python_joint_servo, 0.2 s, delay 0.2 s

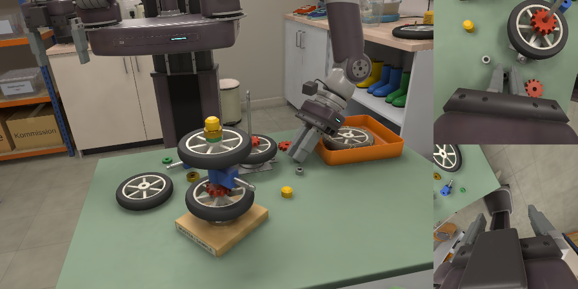R joints -6 6 18 123 0 34 7, 349 -155 261, 0 0 -100, 0 -100 0, 94. L joints 51 55 38 72 58 46 18, 383 370 22, 34 -54 -77, -85 -53 -1, 16. Torso joints 779. Camera 1057 308 394, -88 -16 -45, -13 99 -9
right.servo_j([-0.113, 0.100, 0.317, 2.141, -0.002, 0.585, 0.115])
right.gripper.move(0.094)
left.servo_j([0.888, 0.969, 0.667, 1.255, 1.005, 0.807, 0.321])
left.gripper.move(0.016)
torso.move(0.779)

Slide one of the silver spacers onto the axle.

left.servo_j([0.889, 0.939, 0.668, 1.277, 1.000, 0.810, 0.327])
left.gripper.move(0.010)
